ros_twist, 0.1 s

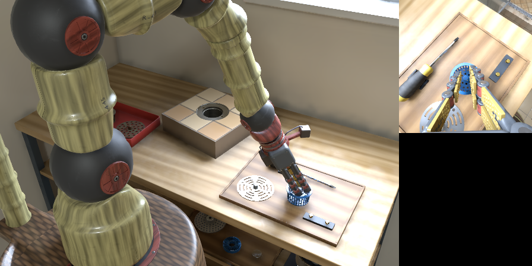R 559 -159 60, 32 -34 -89, -73 -68 0, 18. Base. Camera -290 -450 849, 66 48 -57, 57 -82 -3

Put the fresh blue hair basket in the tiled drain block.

twist: {linear: {x: 0.000, y: 0.000, z: 0.000}, angular: {x: 0.00, y: 0.00, z: 0.00}}
gripper: {position: 0.009}
cmd_vel: {linear: {x: 0.000, y: 0.000}, angular: {z: 0.00}}
